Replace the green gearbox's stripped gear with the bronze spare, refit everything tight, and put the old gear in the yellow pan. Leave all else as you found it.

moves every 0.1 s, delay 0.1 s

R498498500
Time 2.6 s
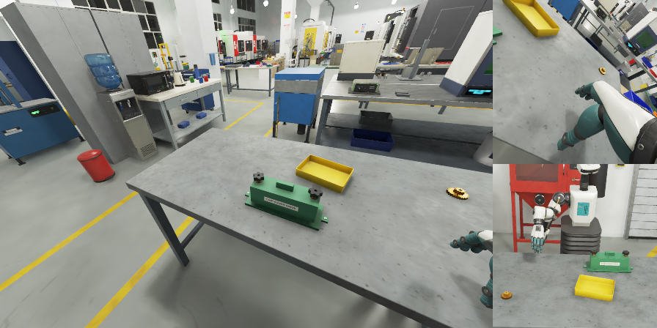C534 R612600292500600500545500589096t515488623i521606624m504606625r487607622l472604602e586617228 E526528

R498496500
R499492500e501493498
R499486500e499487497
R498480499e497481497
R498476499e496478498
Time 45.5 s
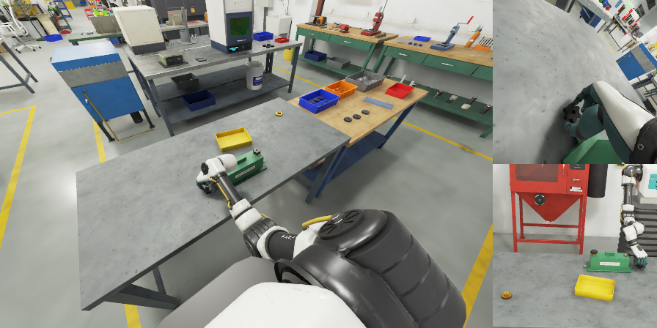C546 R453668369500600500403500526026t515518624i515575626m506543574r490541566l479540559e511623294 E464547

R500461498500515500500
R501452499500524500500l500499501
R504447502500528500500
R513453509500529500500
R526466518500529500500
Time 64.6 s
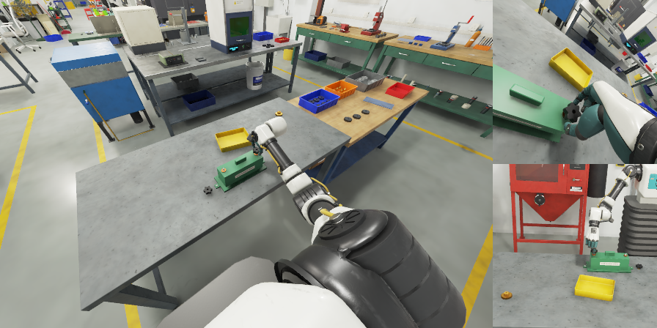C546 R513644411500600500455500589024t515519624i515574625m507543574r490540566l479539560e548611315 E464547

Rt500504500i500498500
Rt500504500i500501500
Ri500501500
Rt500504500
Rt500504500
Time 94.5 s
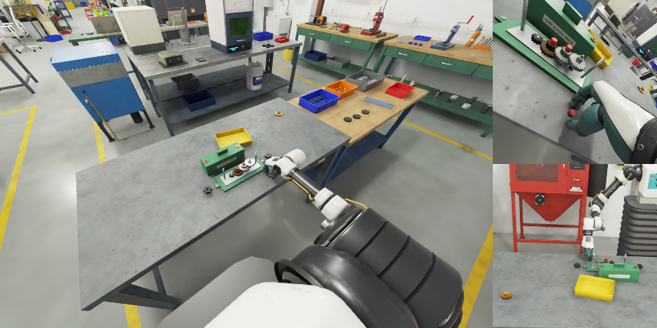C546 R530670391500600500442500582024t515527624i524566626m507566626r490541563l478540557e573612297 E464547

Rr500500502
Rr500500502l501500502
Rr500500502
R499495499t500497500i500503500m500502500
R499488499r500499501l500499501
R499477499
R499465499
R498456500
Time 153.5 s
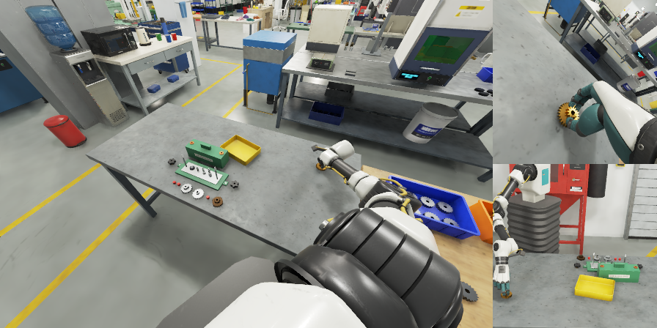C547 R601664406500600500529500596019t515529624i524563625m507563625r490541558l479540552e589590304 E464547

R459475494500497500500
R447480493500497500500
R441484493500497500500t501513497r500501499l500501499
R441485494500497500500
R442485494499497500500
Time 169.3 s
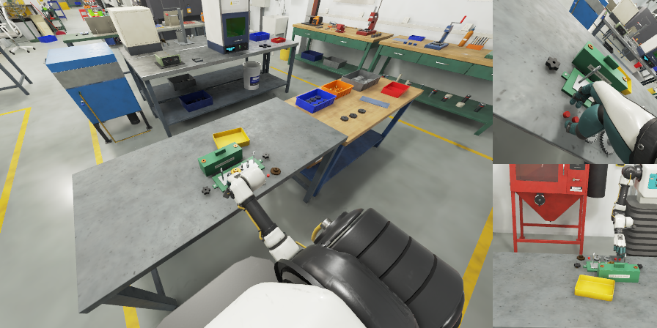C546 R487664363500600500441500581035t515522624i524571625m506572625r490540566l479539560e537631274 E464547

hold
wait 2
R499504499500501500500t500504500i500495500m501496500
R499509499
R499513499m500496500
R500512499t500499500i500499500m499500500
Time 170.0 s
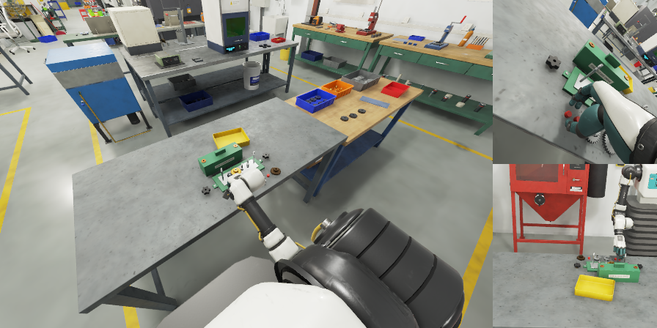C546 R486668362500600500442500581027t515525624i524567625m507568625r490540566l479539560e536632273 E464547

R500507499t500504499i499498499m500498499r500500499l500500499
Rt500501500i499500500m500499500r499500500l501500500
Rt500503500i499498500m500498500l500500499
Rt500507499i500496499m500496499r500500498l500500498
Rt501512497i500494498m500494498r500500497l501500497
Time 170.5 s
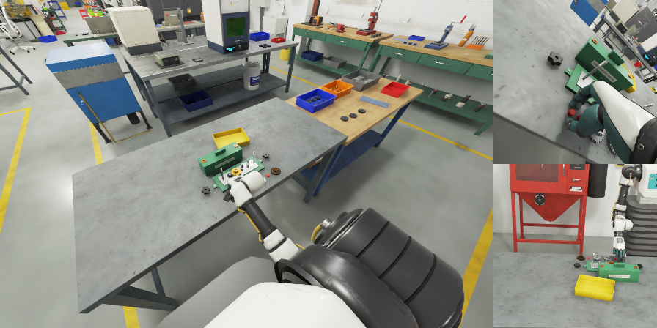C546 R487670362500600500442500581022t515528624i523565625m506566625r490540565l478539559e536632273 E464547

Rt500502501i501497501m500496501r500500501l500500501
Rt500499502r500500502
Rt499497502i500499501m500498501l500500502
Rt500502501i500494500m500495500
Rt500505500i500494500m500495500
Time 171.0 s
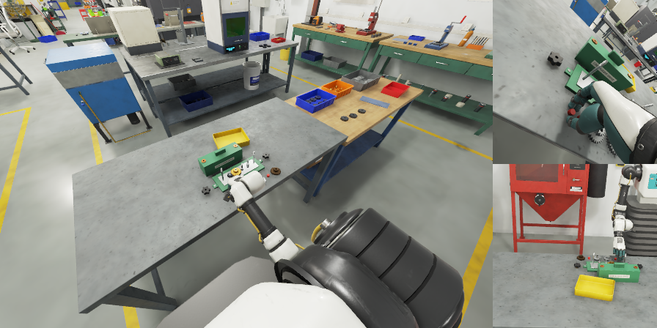C546 R487670362500600500442500581013t515532624i524560626m506560625r490540566l478539559e536632273 E464547

Rt500505500i500495500m500495500
Rt500501500m500497500
Rt500505499i499497499m500498499
Rt501510497i499495498m500497498r500500498l500500498
Rt501514495i499494497m500496497r500500497l501500497
hold
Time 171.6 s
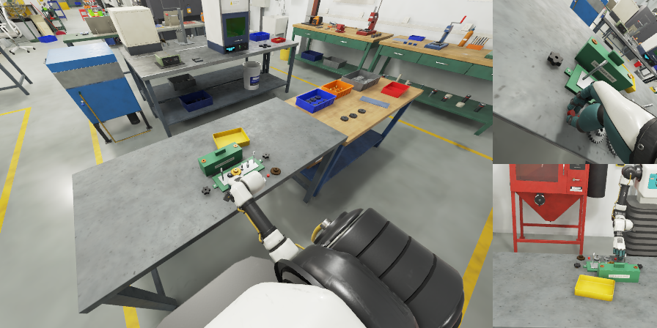C546 R487670362500600500442500581007t515534625i524556626m506557625r490540565l478539558e536632273 E464547

Ri498493498m500493497r500500497l501501497
Rr500500497
Rt501511497l500500498
Rr500500497l500500498
R499498500
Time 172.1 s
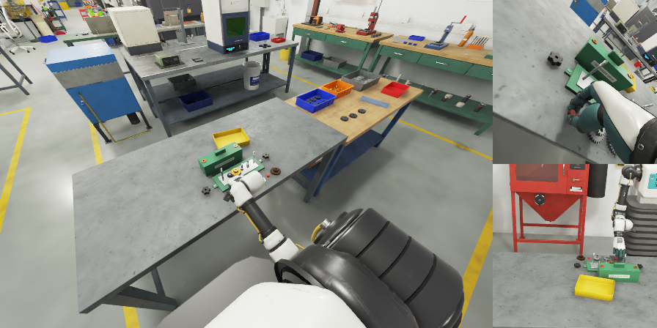C546 R487670362500600500442500581007t515535624i524556626m507557625r490540561l479540555e536632273 E464547

R499493500t501513496i499494498m499494498r500501497l500501498
R499486500
R499474502
R499465506r500501498l500501498
R498465518
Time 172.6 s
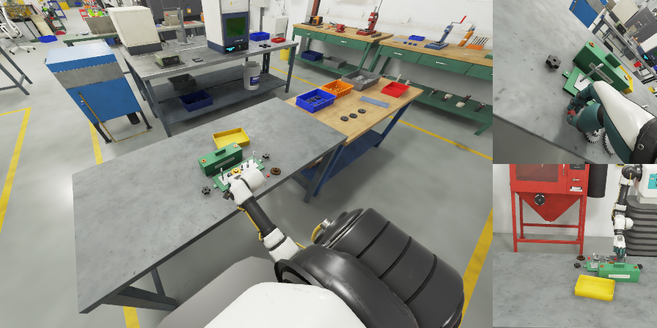C546 R486663363500600500442500581006t515535624i524556626m506557625r490541558l478541552e536631276 E464547

R498474531
R498485543r499502499
R498493549
R498498550
R498500547
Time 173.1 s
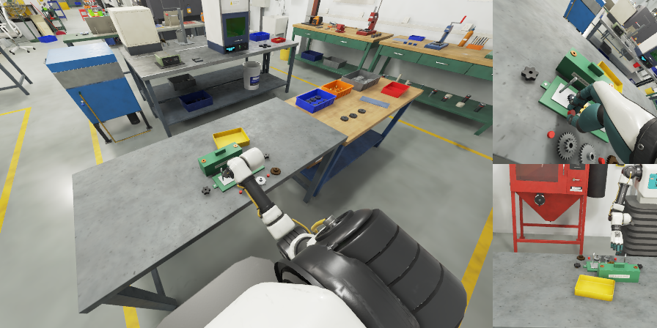C546 R486655381500600500441500581006t515535624i524556626m506557625r490543556l478541551e534625295 E464547

R498501535
R499502523
R499502509
hold
hold
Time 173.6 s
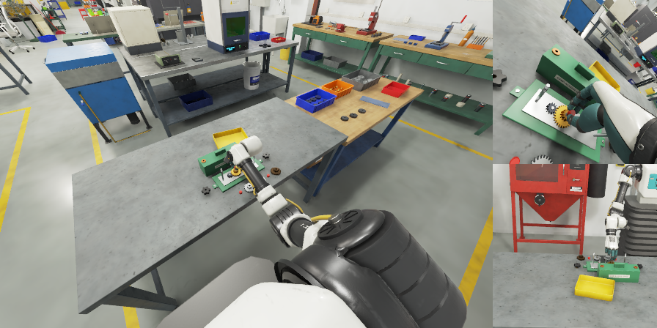C546 R486656395500600500442500581006t515535624i524556626m506557625r489543556l478541551e531621303 E464547

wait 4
R500498498
hold
hold
hold
R500501499
R499503498
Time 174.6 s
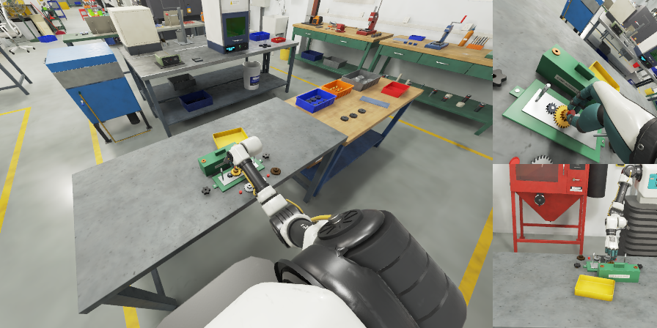C546 R486656395500600500442500581006t515535624i524556626m506557625r489543556l478541551e531621303 E464547

R499504498
R499502498
hold
hold
hold
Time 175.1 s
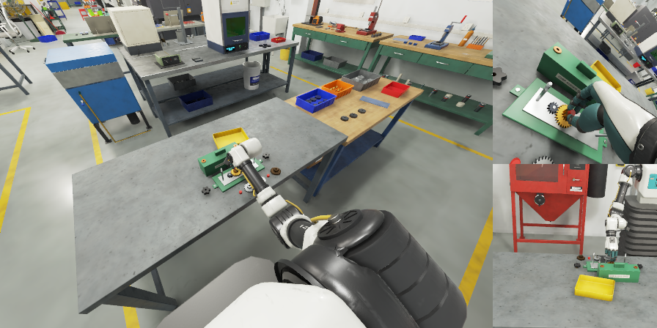C546 R486658394500600500442500581006t515535624i524556626m506557625r489543556l478541551e530622303 E464547

R500499499t502519493i498490496m500491495r500500501l500500501
Rt503525490i497487495m499487494
R500499499m499487493
R499499499t503525490r500500499l501500500
R499500499
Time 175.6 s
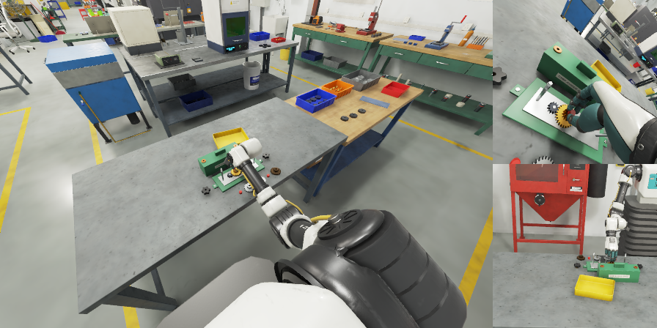C546 R486658394500600500442500581004t516536624i524555626m505556625r490543557l478542551e530622303 E464547

R499501499t502525490
R500502499
R500504498
R500506498
R500507499
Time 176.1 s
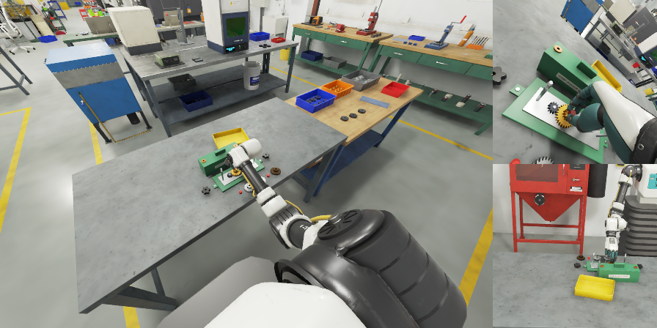C546 R485659395500600501442499581004t516536624i524554625m505556625r490543556l478542551e530622303 E464547

R500508499
R500508499
hold
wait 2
R500506498t501526489m500489495
R500503498
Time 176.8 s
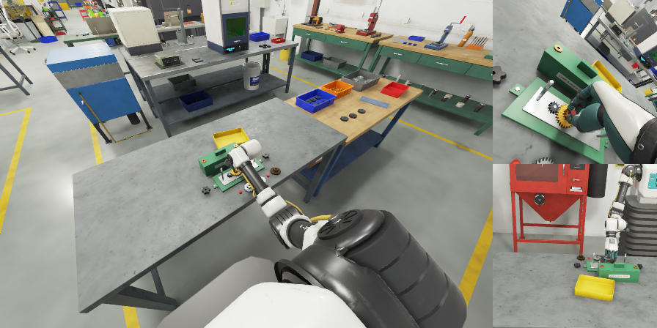C546 R485660395500600501442499581004t516536624i524554625m505556624r490543556l478542551e530622303 E464547

R500501499
R500499499
R499497499
R499496499
R499496499
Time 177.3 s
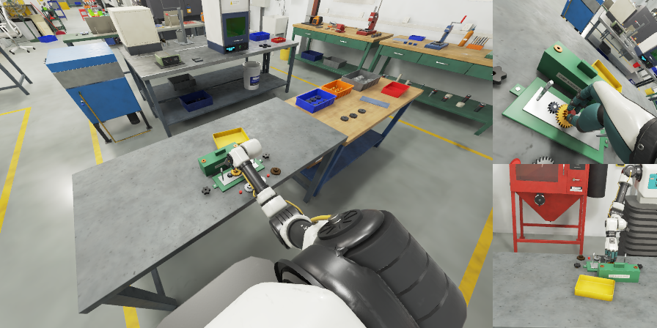C546 R486659394500600500442500581004t516536624i524554625m506556625r490543556l478542551e530622303 E464547

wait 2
Rt500513496i499494498m500494498
Rt501500500i500499500m500499500
Rt500498500i500502500m500502500
Rt500496500i500504500m500504500
Rt500493499i500511499m500510499r500499502l500499501
Rt499493499i499512499r500497503l500499504
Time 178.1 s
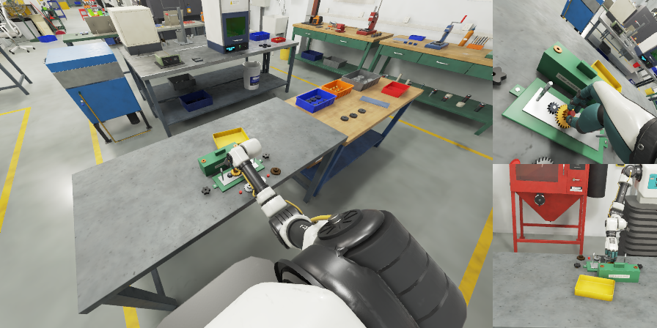C546 R485659395500600500442500581014t516531625i524559625m506561625r490543556l478541551e530622303 E464547

Rt499496500i499508500m500505500r500498506l500499503
Rt500499500r500499504l501499505
Rt500501500i500499500l500500503
Ri500499500r500500502l500500503
Rt500501500r500500502l500500502
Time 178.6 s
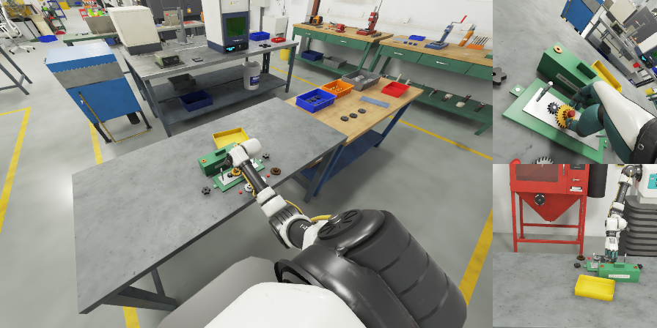C546 R485659395500600500442500581024t515527624i524566625m506566625r490540563l478540558e530622303 E464547

Rm501500500
Rr500500502
R500497498t500494500i500506500m500506500r500500502l501500501
R500491498t500493500i500507500m500507500r500500502
R501484498
R505481493r500500501l500499501
R512485484
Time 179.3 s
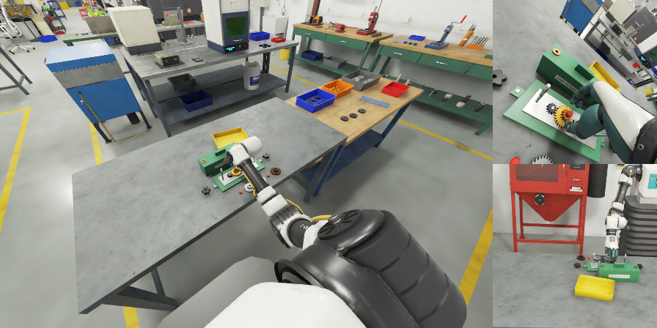C546 R486654394500600500442500581037t515521624i524573625m506573625r490540566l479540559e532622303 E464547

R522496473t500499500
R530507464
R533515460
R531517461
R522516471
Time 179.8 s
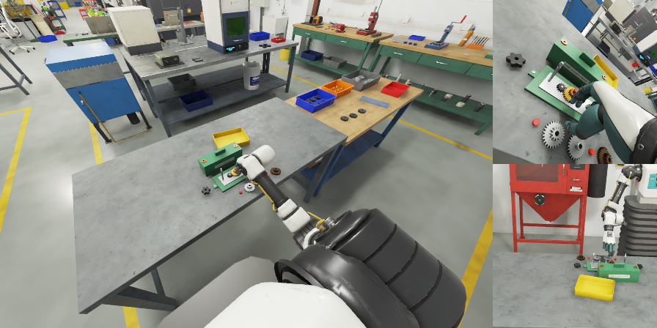C546 R500658378500600500442500581038t515520624i524573625m506573625r490540566l478539560e552625290 E464547

R513514483
R505508493
R501503498
R499500499
hold
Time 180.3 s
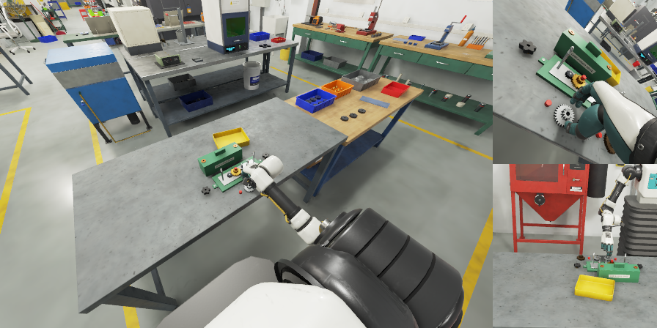C546 R503662373500600500442500581038t515520624i524573625m506573625r490540566l478539560e558625285 E464547

hold
R499504500
R499509500
R499512500
R499512500
R499508499
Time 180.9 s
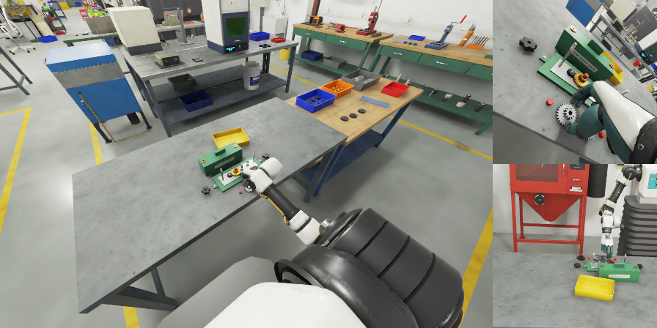C546 R503666373500600500442500581038t515520624i524573625m506573625r490540566l478539560e556626284 E464547

hold
hold
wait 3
R499498500
R499498501
hold
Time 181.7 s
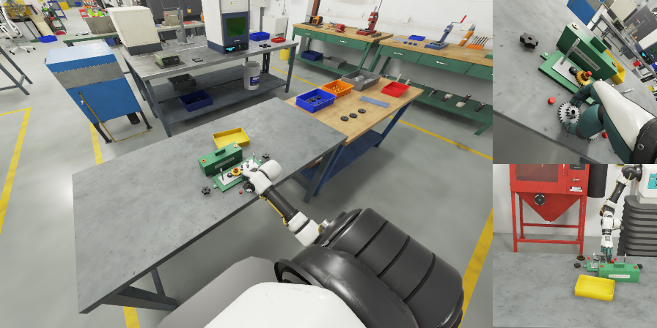C546 R503668373500600500442500581038t515520624i524573625m506573625r490540566l478539560e556626284 E464547

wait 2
Rt500505500i500495500m500495500
hold
Ri500495500m500495500
R499499499t500504500i500495500m500495500
Rt500504500i500495500m500495500
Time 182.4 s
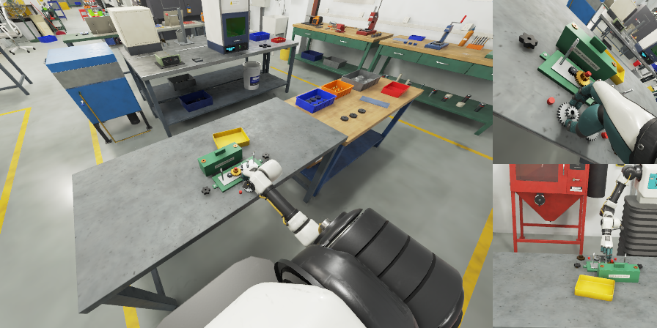C546 R503668374500600500442500581028t515525624i524568625m506568625r490540566l478539560e556626284 E464547

Ri500495500m500495500
Rt500499500i500499500m500495500
Rt500503499i500498499m500498499
Rt501509498i499496499m500497498r500500498l501500498
Rt501514497i499494499m500496498r500500497
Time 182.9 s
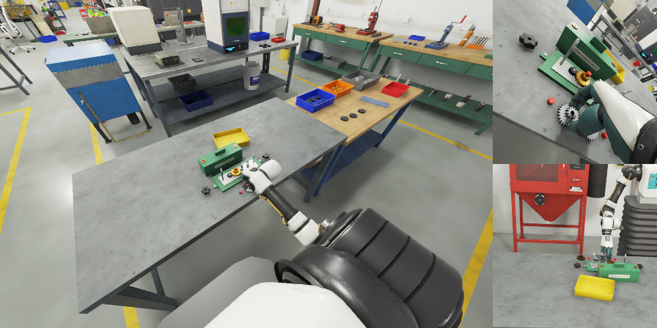C546 R503668374500600500442500581023t515526624i524564625m506563625r490540566l478539560e555626284 E464547

Rt501511498i499496499m500497499l501501497
Ri499494499m500496499r500500497
Ri499494498r500500497l501500497
Rl500500498
Rr500500497l500500498
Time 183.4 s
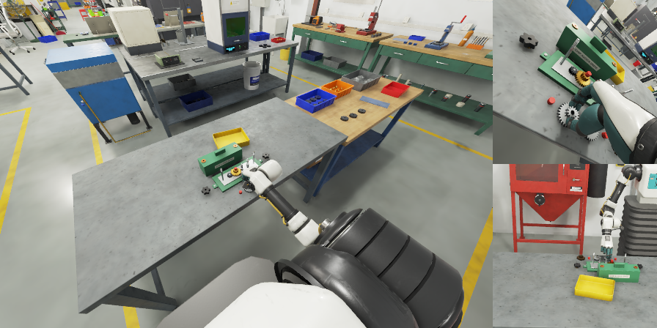C546 R503668374500600500442500581021t515528624i523564626m507563625r490540561l479540556e555626284 E464547

R499497499t501511497l500500498
R499493499r500501497l500501498
R499486500i499494498m499495498l500501498
R499473501t501512497i499493498r500501498l500501498
R498462502r500501498l500501498
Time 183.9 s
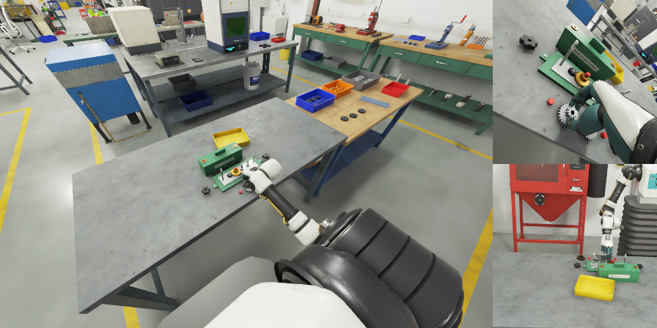C546 R503665373500600500442500581020t515529624i523564625m506563625r490541558l478541553e557625285 E464547

R495460510t501513496i499493498m500494497
R492467520r500501499l500501499
R487478533r499502499
R483488542m500494498
R481495545
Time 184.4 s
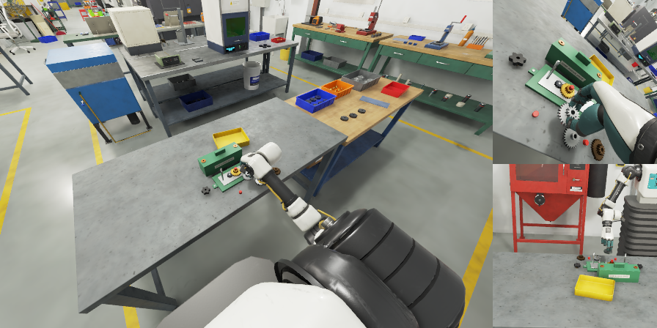C546 R499650383500600500442500581019t515529624i524564625m506563625r490543556l478542551e549622299 E464547

R483497543
R487498532
R492499521
R496499509
hold
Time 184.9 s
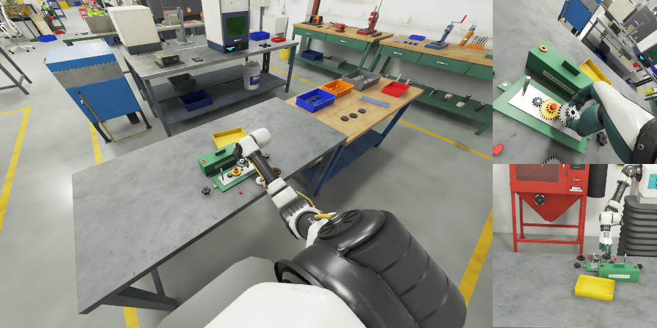C547 R494650400500600499441501581019t515529624i524564625m506563625r489543556l478542551e537618308 E464547

hold
hold
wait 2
R500498498
hold
hold
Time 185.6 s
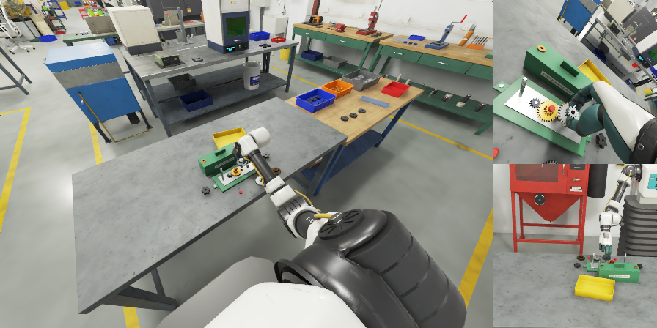C546 R493650400500600500442500581019t515529624i524564625m506563625r489543556l478542551e537618308 E464547

hold
R500500499501503501500
R501503498501507502500
R500506498501507502500
R500505498500505502500
R499505499500503501500
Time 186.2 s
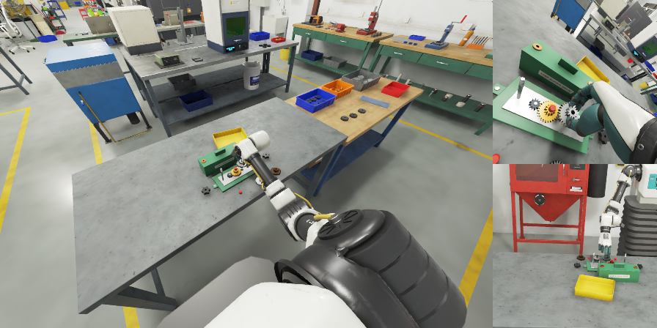C546 R494653400498600501448498586019t515529624i524564625m506563625r489543556l478542551e537619306 E464547

R500504499
hold
Rt500512497
hold
hold
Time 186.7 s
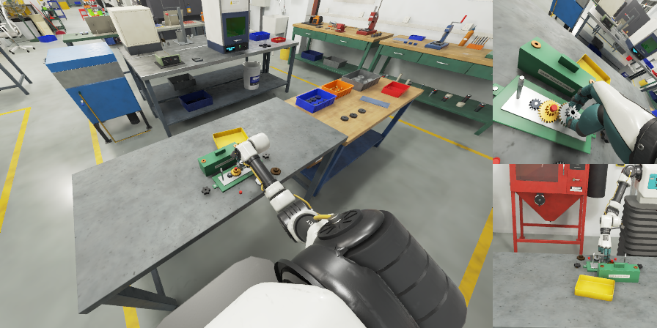C546 R494655400497600501449498586019t515529624i524563625m506563625r489543556l478542551e537619306 E464547

hold
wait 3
R500500498
R500503498
R500506498
R500507499
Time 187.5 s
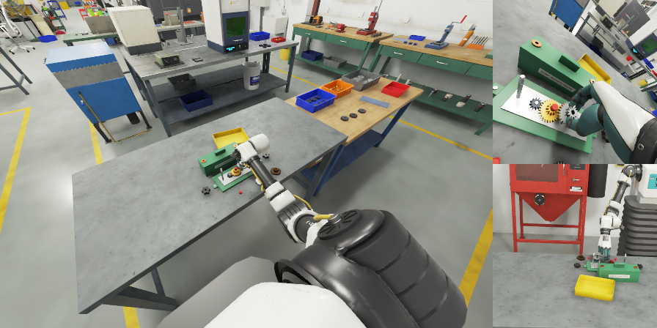C546 R494656400497600501449498586019t515529624i524564625m506563625r489543556l478542551e537620305 E464547

R500507499
R500506499
R500503499
hold
hold
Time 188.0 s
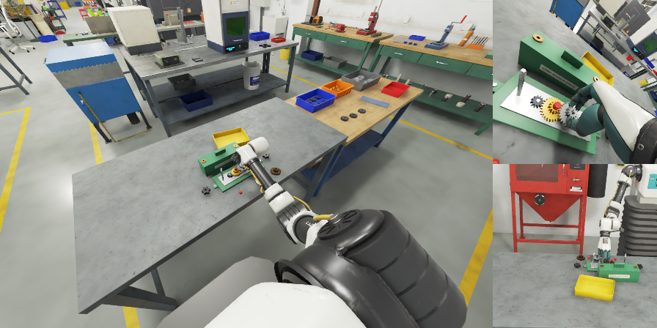C546 R494660400497600501449498586019t515529624i524563625m506563625r489543556l478542551e536620305 E464547

Rt499512496
hold
Rt499506498i500497499m500497498
Rt500500501i500500501m500499500
R500498498t500498500i500502500m500502500
Rt500496500i500504500m500504500
Rt500494500i500507500m500509500r500499502l500499501
Ri499508500m500508500r501497503l501498505
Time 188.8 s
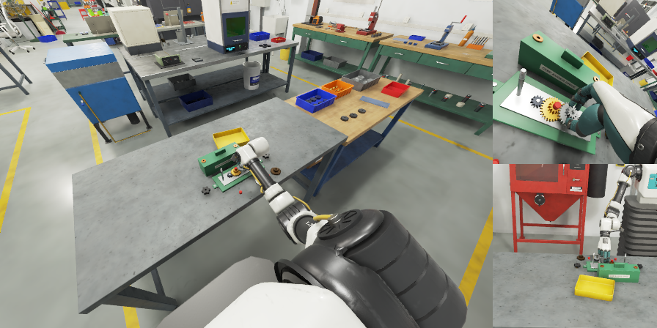C546 R494660400497600501449498586025t515526624i524567625m506566625r489543556l478542551e536620305 E464547

Ri500505500m500505500r500499505l500499503
Rt500499500i500501500r500499504l501498506
Rr500501505
Rr500499505
Rr500499504
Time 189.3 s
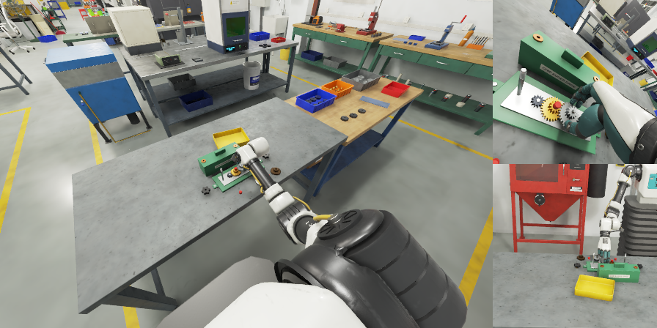C546 R494660400497600501449498586035t515522624i524572626m506572625r490541562l478539558e536620305 E464547

Rr500500502l500500502
Rr500500501
R500497499r500500501
R500492499
R500485498
R499478493
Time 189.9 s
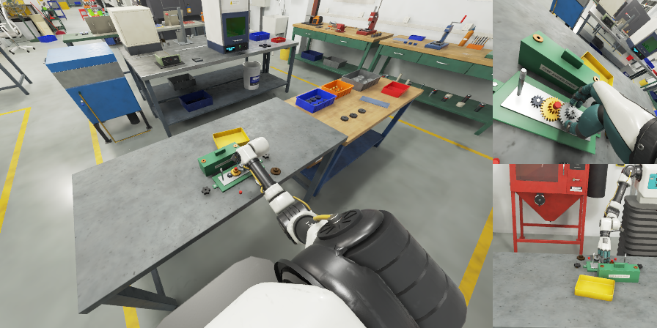C546 R494658400497600501449498586035t515522624i524572626m506572625r490540566l478539560e536620305 E464547

R499475485500499499500
R499479471500498499500
R498486458500497499500
R498493449500497500500
R497498447500497500500
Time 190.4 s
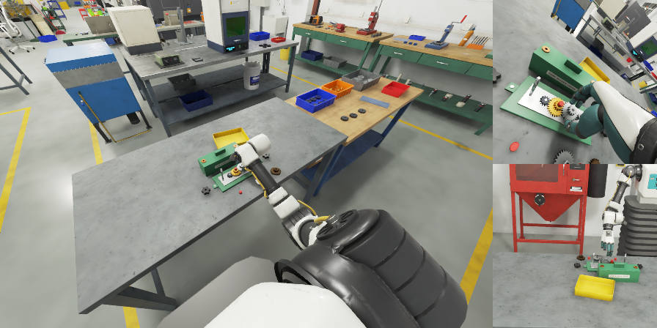C546 R493650388499600501447498585035t515522624i524572626m506572625r490540566l478539560e542624296 E464547

R498505450499497499500
R497513456499497499500
R498525469499497499500
R498533482499497499500
R499531492
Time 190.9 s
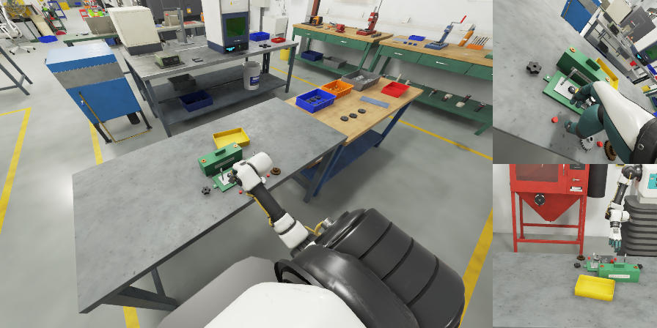C546 R492656368500600501443499582035t515522624i524572626m506572625r490540566l478539560e544630280 E464547

R499522497
R499511499500499500500
R499503499
hold
hold
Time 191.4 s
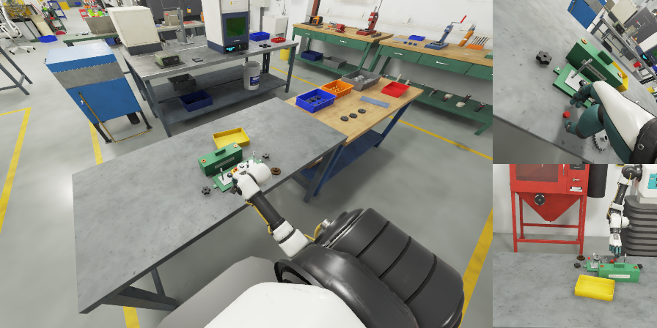C546 R492665366500600500441500581035t515522624i524572626m506572625r490540566l478539560e544630278 E464547

hold
hold
hold
R499499501
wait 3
R499504499t500505500i500495500m500495500
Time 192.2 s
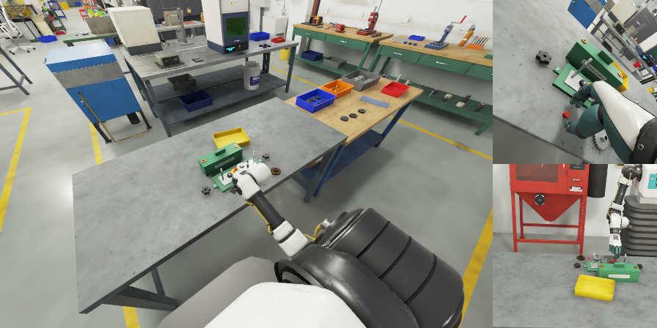C546 R492665367500600500441500581035t515522624i524572626m506572625r490540566l478539560e544630278 E464547

R499509498
R499513498
R499512499t500503499i500497499l501500499
R499507499t500499500i500499500l501500500
R499502499t499500500m500499500
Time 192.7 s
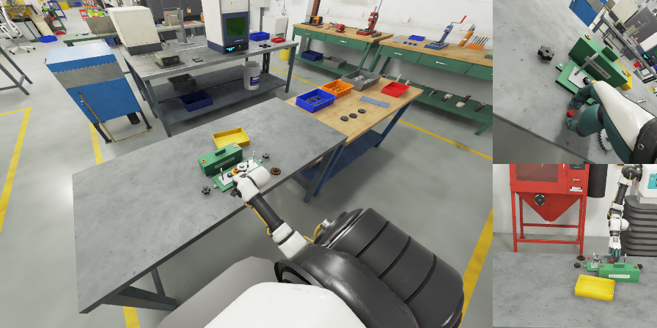C546 R492670367500600500441500581024t515527624i524566625m506567625r490540566l479539560e543630277 E464547

Ri500501500
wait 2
Rt500504500i500496500m500495500
hold
Rt500504500i500496500
Rt500504500i500495500m500495500
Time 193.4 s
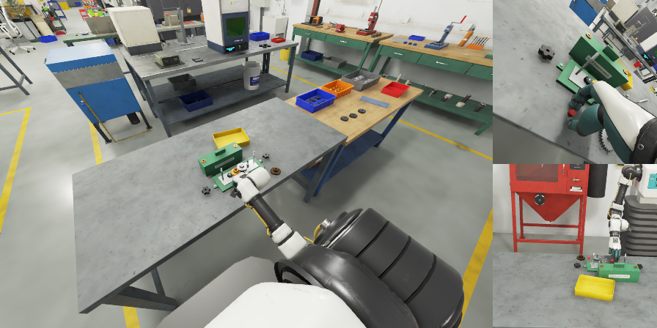C546 R492670367500600500441500581018t515530624i524563625m506562625r490540566l479539560e543630277 E464547

Rt500504500i500495500m500495500
Rt500504500i500495500
Rt500504500i500495500m500495500
Rt500499500i500495500m501500500
Rt500502499i499499499m500499499
